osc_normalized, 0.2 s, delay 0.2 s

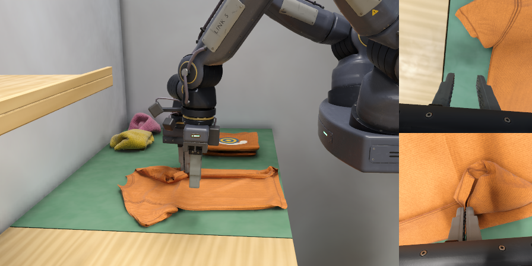R 537 -5 811, 0 0 -100, 98 -20 0, 2. L 473 261 881, 7 1 -100, 6 -100 0, 34. Base. Camera 355 1081 1192, 13 -96 -25, -99 -12 -2

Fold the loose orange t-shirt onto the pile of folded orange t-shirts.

[-0.005, 0.014, 0.020, -0.003, 0.003, -0.069, 0.98, 0.000, 0.000, 0.000, 0.000, 0.000, 0.000, 0.39, 0.000, 0.000, 0.000]
